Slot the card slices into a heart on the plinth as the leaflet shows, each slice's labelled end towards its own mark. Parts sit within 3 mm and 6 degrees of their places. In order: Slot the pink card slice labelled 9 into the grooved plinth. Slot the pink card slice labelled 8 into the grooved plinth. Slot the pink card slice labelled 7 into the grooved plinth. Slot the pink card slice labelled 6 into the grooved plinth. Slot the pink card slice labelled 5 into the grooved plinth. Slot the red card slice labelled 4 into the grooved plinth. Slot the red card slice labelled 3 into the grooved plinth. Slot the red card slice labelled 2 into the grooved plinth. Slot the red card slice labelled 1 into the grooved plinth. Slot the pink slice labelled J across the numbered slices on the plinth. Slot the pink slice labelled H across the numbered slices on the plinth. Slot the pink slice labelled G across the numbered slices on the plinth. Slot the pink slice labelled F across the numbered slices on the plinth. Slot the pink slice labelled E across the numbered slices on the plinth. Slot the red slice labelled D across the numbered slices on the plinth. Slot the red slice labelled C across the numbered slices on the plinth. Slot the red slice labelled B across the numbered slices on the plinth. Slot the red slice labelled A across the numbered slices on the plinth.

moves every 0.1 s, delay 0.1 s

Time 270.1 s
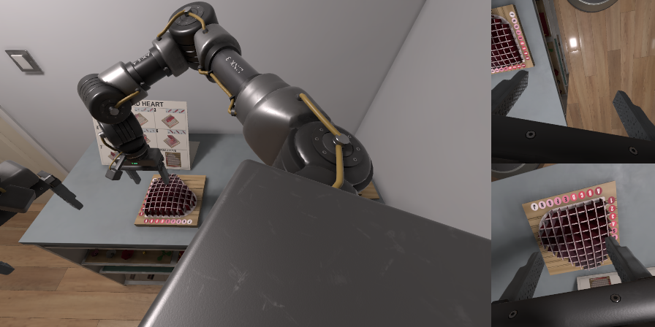C548 R426631347500600500400500502080e475538374 L413586287500600500459500409110e416490226 E434549

done
